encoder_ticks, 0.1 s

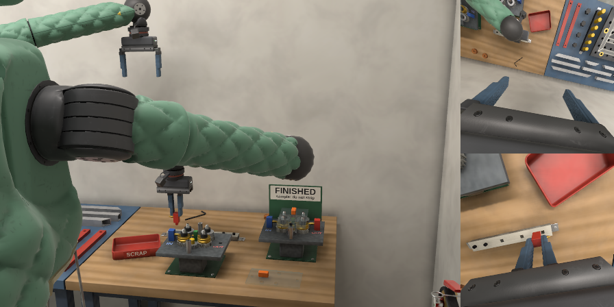R joints 68 39 -85 97 71 -83 59, 788 -148 90, 1 0 -100, 1 100 0, 17. L joints 102 18 -85 73 -82 101 -123, 901 -16 539, 0 0 -100, 0 100 0, 110. Torso joints 838. Base. Camera -766 -657 718, 95 20 -26, 19 -98 -3
2822,2487,1085,3152,2856,1099,2720,17,3211,2251,1081,2880,1118,3201,644,110,838,0,0,2048

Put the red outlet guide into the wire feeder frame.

2829,2546,1100,3225,2873,1077,2729,0,3212,2250,1081,2880,1118,3202,645,110,838,0,0,2048
